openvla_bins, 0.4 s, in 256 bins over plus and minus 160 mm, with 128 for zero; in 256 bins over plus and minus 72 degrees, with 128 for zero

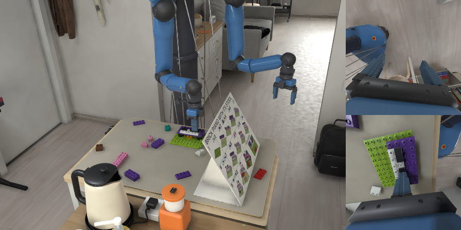R 109 66 1656, 5 88 48, 36 -47 81, 0. L 597 -86 1806, 6 87 48, 67 33 -67, 94. Base. Camera 938, -6 -87 -49

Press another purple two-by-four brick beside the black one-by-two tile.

127 124 126 128 128 128 0 128 128 128 128 128 128 255 128 128 128
